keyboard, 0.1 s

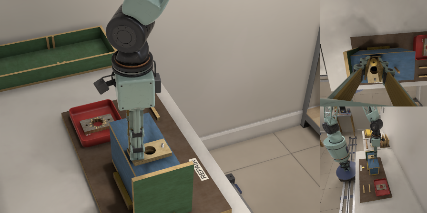R -61 891 968, 0 100 0, -17 0 99, 24. Camera 1094, 0 62 78, 100 0 0

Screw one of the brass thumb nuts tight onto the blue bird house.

> x15
